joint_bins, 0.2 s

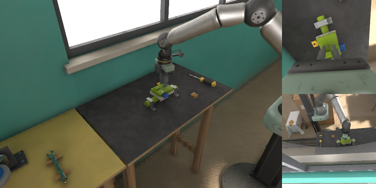R joints 53 43 -12 78 9 60 128, 348 -530 964, 0 0 -100, 24 97 0, 22. Torso joints 528. Camera 975 65 1513, -51 -64 -58, -77 64 -3

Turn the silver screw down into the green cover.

133 128 137 128 121 126 89 30 128
